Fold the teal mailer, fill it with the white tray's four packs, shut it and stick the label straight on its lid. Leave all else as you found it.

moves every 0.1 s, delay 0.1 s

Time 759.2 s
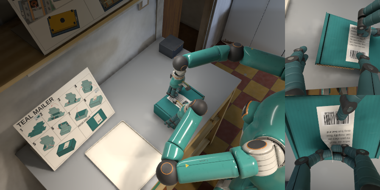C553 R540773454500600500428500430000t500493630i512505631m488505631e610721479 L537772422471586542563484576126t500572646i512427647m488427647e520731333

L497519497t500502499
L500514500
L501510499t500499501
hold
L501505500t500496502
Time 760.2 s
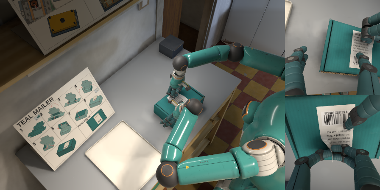C553 R540773454500600500428500430000t500493630i512505631m488505631e610721479 L532772424472586542563484576126t500572647i512427647m488427647e520730331

Rm500489494 L496519504e501507502
L500514500e501506499
Lt500499501
hold
L502506500t500496502
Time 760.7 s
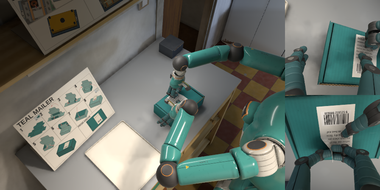C553 R540773454500600500428500430000t500493630i512505631m488505631e610721479 L529776426472586544562482576126t500577644i512427647m488427647e520732331

L504496501t500495502
L506486503t500495502
L511488509
L514497512t500499500
L510511508t500501499
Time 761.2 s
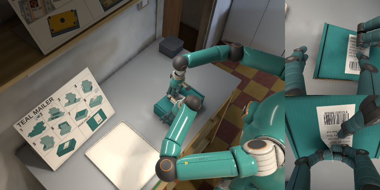C553 R540773454500600500428500430000t500493630i512505631m488505631e610721479 L533772429472586542563484576126t500572646i512427647m488427647e520731336

L503519502t500502499
L500514499
L501510499
Lt500497502
Lt500496502
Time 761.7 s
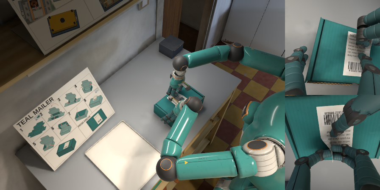C553 R540773454500600500428500431000t500493630i512505631m488505631e610721479 L534776430472586544562482576126t500577644i512427647m488427647e520734338

hold
Lt500495502
hold
Lt500495502
Rt500512491i500491494m500492495 Lt500494503
Rt500504497i500497498m500497498
Rt500499500i500501500m500501500 Lt500494503
Rt500498500i500502500m500502500 Lt500494502
Rt500496500i500503500m500503500 Lt500493502
Rt500496500i500504500m500504500
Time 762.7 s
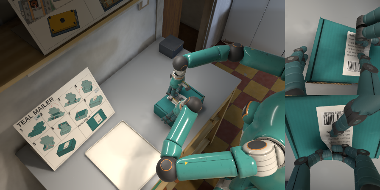C553 R540773454500600500428500430000t500492630i512506631m488506631e610721479 L535776430473585544562481576126t500576645i512427647m488427647e520734337

Rt500496500
Lt500493503
Rt500496500i500505500m500504500 Lt500492503
Rt500496500i500504500
Rt500496499
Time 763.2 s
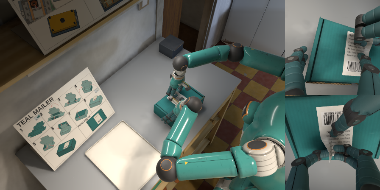C553 R540773454500600500428500430007t500487630i512510631m488510631e610721479 L535776430473585544562481576126t500575645i512427647m488427647e521734337

hold
Rt500496499i500503500m500503500 Lt500492503
Rt500497499 Lt500491503
hold
hold
